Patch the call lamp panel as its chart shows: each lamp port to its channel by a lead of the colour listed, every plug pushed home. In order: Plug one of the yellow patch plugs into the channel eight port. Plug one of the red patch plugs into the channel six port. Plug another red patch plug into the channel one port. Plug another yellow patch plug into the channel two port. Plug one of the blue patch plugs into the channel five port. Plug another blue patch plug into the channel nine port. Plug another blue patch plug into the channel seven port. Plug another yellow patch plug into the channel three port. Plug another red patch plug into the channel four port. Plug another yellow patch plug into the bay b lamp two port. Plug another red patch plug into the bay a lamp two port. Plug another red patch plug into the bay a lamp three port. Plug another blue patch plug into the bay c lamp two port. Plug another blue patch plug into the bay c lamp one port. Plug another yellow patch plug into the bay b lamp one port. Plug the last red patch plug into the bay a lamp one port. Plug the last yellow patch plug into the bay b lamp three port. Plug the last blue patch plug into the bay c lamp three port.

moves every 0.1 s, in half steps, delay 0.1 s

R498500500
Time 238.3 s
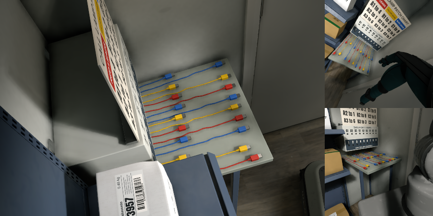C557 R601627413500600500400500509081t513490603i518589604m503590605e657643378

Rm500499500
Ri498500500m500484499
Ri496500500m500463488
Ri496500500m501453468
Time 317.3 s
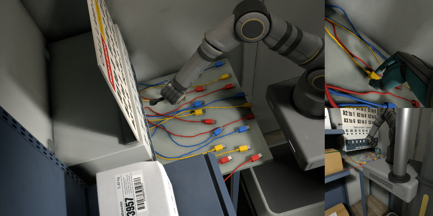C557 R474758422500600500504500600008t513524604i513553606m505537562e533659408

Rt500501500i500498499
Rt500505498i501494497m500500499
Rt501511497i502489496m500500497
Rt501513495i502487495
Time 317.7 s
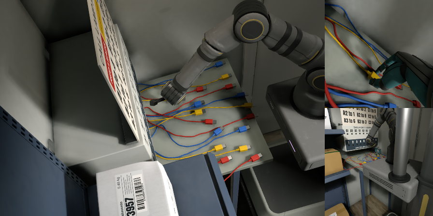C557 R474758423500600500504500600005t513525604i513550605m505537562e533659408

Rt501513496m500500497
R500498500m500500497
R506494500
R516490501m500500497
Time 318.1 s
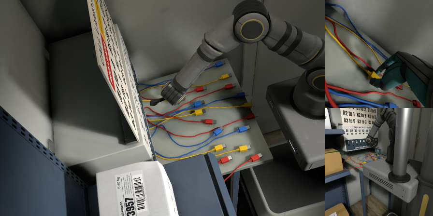C557 R474758423500600500504500600004t513526604i513550605m506537558e533659409

R540488499500498500500
R558488500500496500500t501510497i502491497
R566496500t500503499i500497499m500500501e534464502
R558504500500496500500t500499500i500501500e526474504
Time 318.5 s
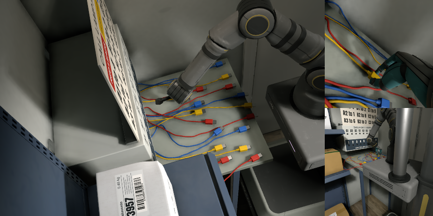C557 R480757422500600500503500600005t513526604i513550605m506537556e536655408

R540510499t500499500i500501500
R522510501t500498500i500502500
Rt500498500i500502500
Rt500496500i500504500
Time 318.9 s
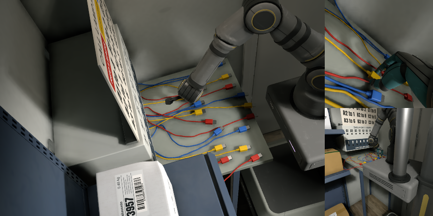C557 R487758422500600500502500600008t513524604i513552605m506537557e539652409

Rt500497500i499504500m500500501
R498500500500500496500i499504500m500499503
R494498500501500488500
R488496499500500474500i500502500m500499503
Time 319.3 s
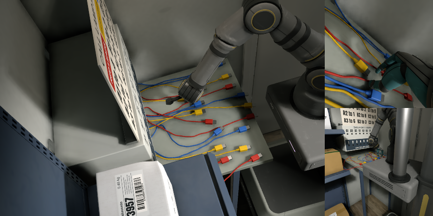C557 R487758423501600500502500600013t513521604i513556605m506536559e539652409

R480494499501500458500m500500502
R476494498500500446500
R478496497498500446500m500501501
R482496497497500456500
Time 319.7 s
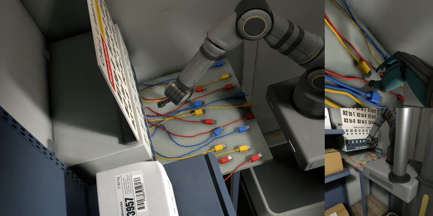C557 R485757423522598501502499600014t513521604i513558605m506536561e534658409

R490498499498500472500
hold
hold
hold
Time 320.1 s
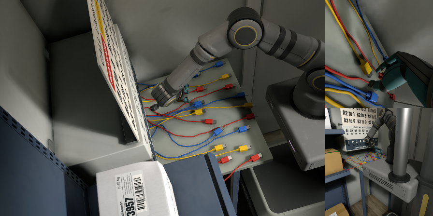C557 R483757422537593500502500600014t513521604i513558605m506537562e529665409

hold
R498492500
R496486500500500504500
R488474501501502510500
R478468499501502518500
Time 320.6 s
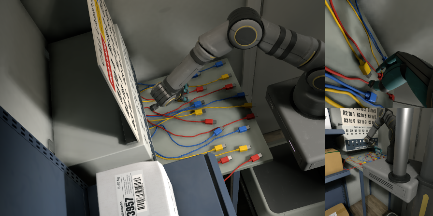C557 R483756422537593500502500600014t513521604i513558605m506537562e529665409

R468464500500504524500
R462466498500504528500
R464474498500506526500
R470484498501504522500e506494504
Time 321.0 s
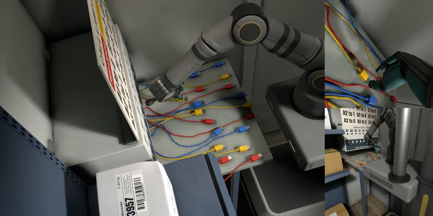C557 R478751422525597499504500600014t513521604i513558605m506537562e532661408

R480492499e502500506
Re500502504
hold
R498500500
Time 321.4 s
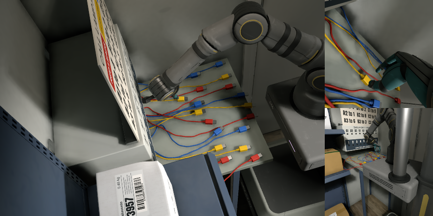C557 R475749422518598500505499600014t513521604i513558605m506537562e532660409

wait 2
R502510500
R504522500
R506536500500502500500
R508544499t500502500i500498500
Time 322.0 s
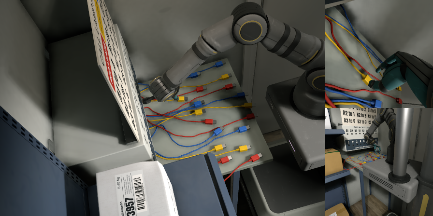C557 R475751422517598500505499600014t513521604i513558605m506537562e532661408

R508542499t500504500i500495500
R508534499
R506522500t500504500i500495500
Ri500495500
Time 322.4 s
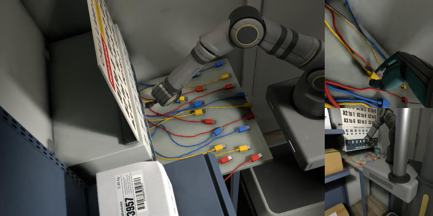C557 R476758422517598499506499600009t513524604i513554605m506537562e530663408

Rt500503500i501495500
Rt500501500i500499500
Rt500503499i501495498
Rt501508497i502490496m500500498
Rt501512496i502486495m500500497
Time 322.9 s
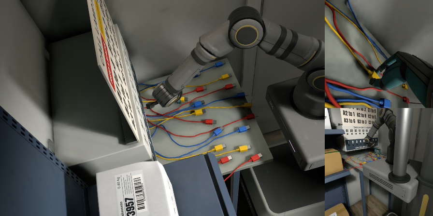C557 R476758422517598500506499600006t513526604i513551606m506537562e530664408

Ri502488496
R500498500m500500497
R504492498i502489496
R512484495m500500497
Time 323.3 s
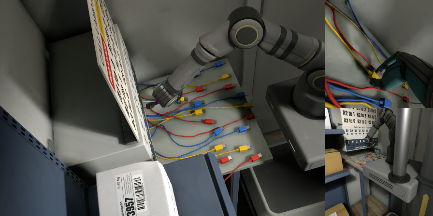C557 R476759422517598499506499600004t513526604i514550605m506537559e530664408

R525472488
R541462481498502498500
R564466470497506492500t501512496m500500498
R586474460497508488500
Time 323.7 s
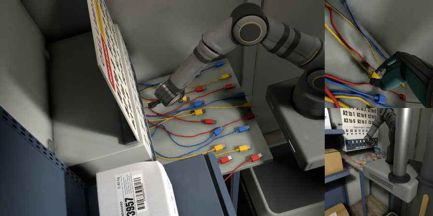C557 R479755420517599499506500600004t513526604i514550605m506537556e532660408

R605486451497512484500e534458494
R617492446499514482500m500501498e532462494
R621496444499514480500
R621500444499514480500
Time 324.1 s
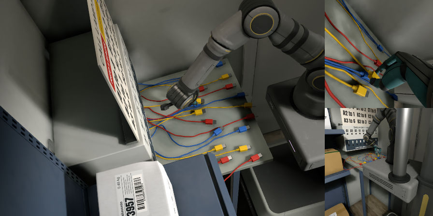C557 R494752413523597497511501599004t513526604i514550605m506537554e538653407

R607506451499512484500
R589514458499510486500
R566524470
R547530479t501509498i501492497
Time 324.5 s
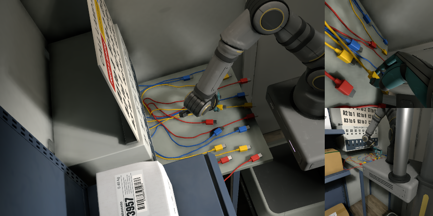C557 R511753405531595495518500598005t513526604i514550605m506538553e541649404

R531530486t500503499i500497499
R519524491t500499500i500501500
R512516495t500499500i500501500
Rt500498500i500502500
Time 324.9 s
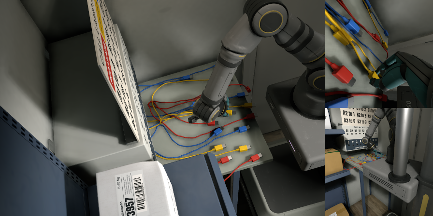C557 R518757402533594494519499598006t513525604i513551605m506538553e540650403

Rt500498500i500502500
Rt500497500i500503500
R496498500
R490498501498500498500i500502500m500500501
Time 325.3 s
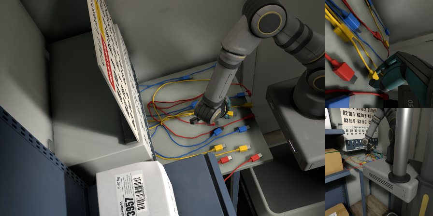C557 R519758401533594494519500598010t513523604i513553605m506538553e539650403

R482496501498500496500i500503500m500499504
R474494500498500494500m500499505
R474494500m500499504
R478494499500500496500m500500504
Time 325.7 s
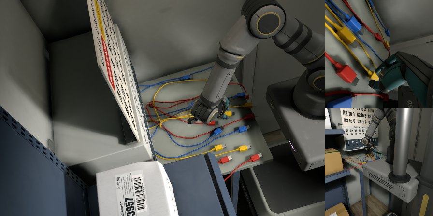C557 R517758401535593493519500598013t513522604i513557605m506537556e539651404

Rm499500504
hold
hold
R498500500m500500501
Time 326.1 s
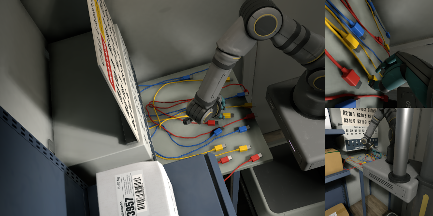C557 R514757401537593493519500598013t513521604i513557605m505537561e538652404

Ri499500500m500500501
hold
hold
hold
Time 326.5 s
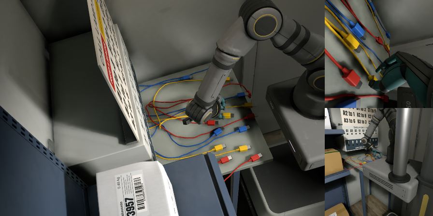C557 R514757401537593493519500598013t513521604i513558605m505536562e537652404

hold
hold
hold
hold
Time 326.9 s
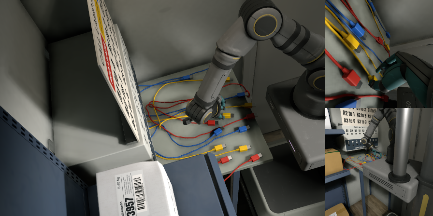C557 R514757401536593493519500598013t513521604i512558605m505536562e537652404

hold
hold
hold
hold
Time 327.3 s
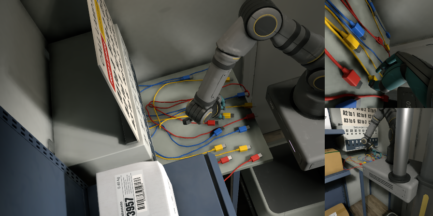C557 R514757401536593493519500598013t513521604i512558605m505536562e537652404

hold
hold
hold
R500494502e503500508
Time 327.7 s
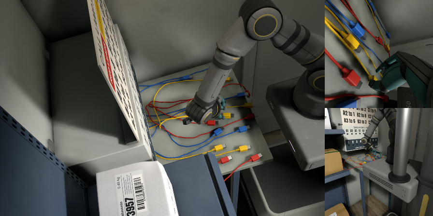C557 R514757401536593493519500598013t513521604i512558605m505536562e537652404

R498486502496500500500
R496476502490496501500
R492468505480492501500
R488466507472488504500t500499501
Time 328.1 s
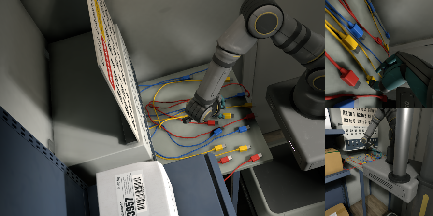C557 R514756401536593491519502598013t513521604i512558605m505536562e539652405

R486468507468486504500
R486476507470486504500
R488484505474490504500
R492492505
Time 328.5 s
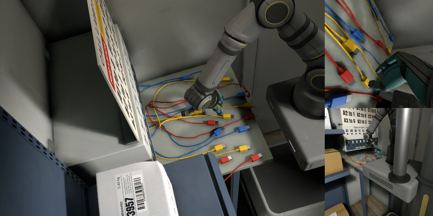C557 R512751402535591480512517598014t513520605i512558605m505536562e545647408

hold
R498500502496498500500
hold
hold
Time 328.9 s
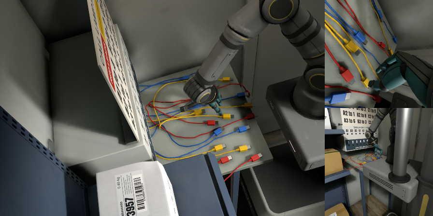C557 R511750402535590474509524597014t513520605i512558605m505536562e547645409

hold
R502504494510500499500
R503510488522500499500
R507520480534500498500
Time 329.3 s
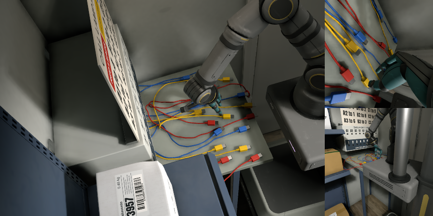C557 R511750402535590476509522597014t513520605i512558605m505536562e547646409

R508528475542500497500
R511534479534500498500
R511536485524500498500t500504500i500498500
R512532493t500506500i500495500e474526494
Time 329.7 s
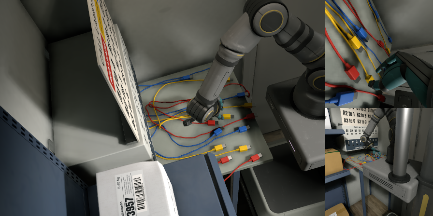C557 R512754399537593494509503600014t513521605i512558605m505536562e540650403

R510526497t500506500
R506516500t500506500i500495500
R504508500t500506500i501495500
Rt500506500i501495500
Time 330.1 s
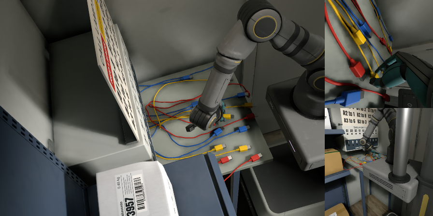C557 R514758399537593497509500600005t513527605i513553605m505537562e537653403

Rt500503499i500497499
Rt501508497i501493497m500500499
Rt501512495i502488495m500500497
Rt501514495i502487495
Rm500500497
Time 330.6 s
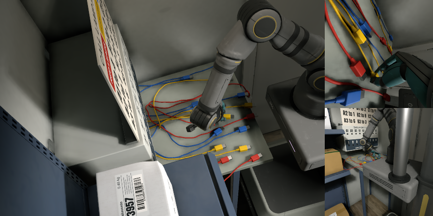C557 R514759398537593497509500600002t513529604i513551605m505537560e537653403

Rm500500497
R500492502
R498482502m500500497
R496468502498494496500
R494456504493486492500
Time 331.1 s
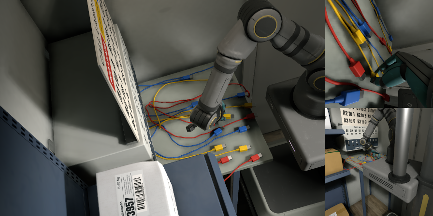C557 R514758399537593497509500600002t513530604i513551605m505537557e537653403

R489448509489470487500m500500498
R485446513485456481500
R479446517480444475500
R477448520478434471500t502513495m500501498
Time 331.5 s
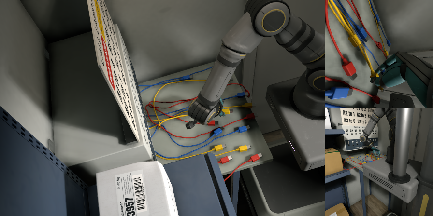C557 R513751400543590497497504600002t513530604i513551605m505537554e542648403

R475450520480430469500e531478514
R473450520482426469500e529480514
R473454520484424467500
R469456522486424467500
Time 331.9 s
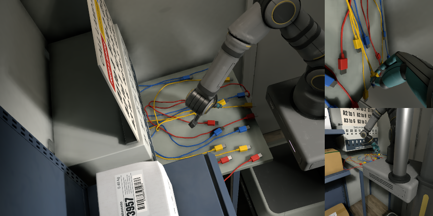C557 R510742403556583506463518591002t513530604i513551605m505538552e547645405

R467462522488424467500
R464466524492424466500
R462472525494424466500
R460476527496424466500
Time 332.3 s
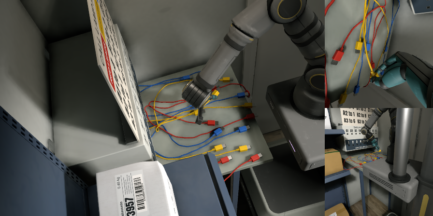C557 R505736407563573525435533568002t513530604i513551605m505538552e550643406

R458478527498424466500e499506514
R458478527502424466500e497506516
R460478527504424466500
R460480529506424464500
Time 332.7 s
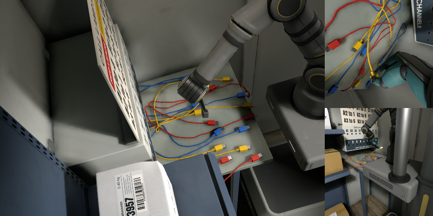C557 R499732412560562550420548537002t513530604i513551605m505538552e550643408

R462480529508424463500
R462480529512424463500
R462480529514426465500
R462480529516426465500
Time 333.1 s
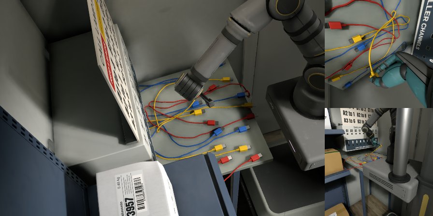C557 R492728417546549574422563506002t513530604i513551605m505538552e550644409

R462482529518426465500
R462484527520426465500e503502512
R460486525524428464500
R457490523526430464500
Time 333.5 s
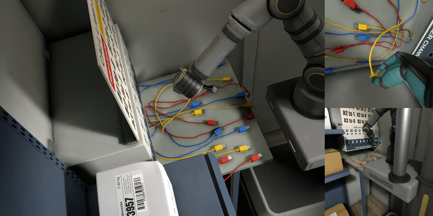C557 R485725422520535591438577484002t513530604i513551605m505538552e550644410

R455494521528430464500
R453496517530430464500
R453498515532432464500
R451500513534432464500
